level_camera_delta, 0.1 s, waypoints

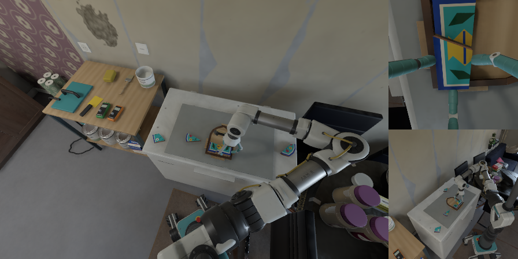R 181 877 337, -1 100 0, 75 0 66, 58, tips 0 -35 199, 31 18 199, -31 18 199. Base. Camera 932, 0 88 47, 100 0 0

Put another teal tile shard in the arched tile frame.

R501499500500500500486t500506499i493496499m505497499 B500499500
